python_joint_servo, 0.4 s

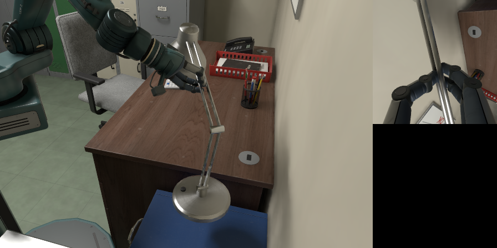R joints -39 102 30 98 81 35 108, 505 -285 484, 77 -28 -57, -24 70 -67, 0, tips 0 0 119, 10 12 125, -10 9 124. Torso joints 739. Camera 168 -785 777, 42 71 -56, 87 -50 2
arm.servo_j([-0.676, 1.774, 0.517, 1.702, 1.413, 0.602, 1.892])
arm.gripper.move(0.000)
arm.move_thumb(0.000, 0.000, 0.119)
arm.move_index(0.010, 0.012, 0.125)
arm.move_middle(-0.010, 0.009, 0.124)
torso.move(0.739)

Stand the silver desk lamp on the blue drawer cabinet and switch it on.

arm.servo_j([-0.736, 1.868, 0.671, 1.668, 1.625, 0.544, 1.685])
arm.move_thumb(0.000, 0.014, 0.109)
arm.move_index(0.010, -0.011, 0.114)
arm.move_middle(-0.010, -0.010, 0.114)
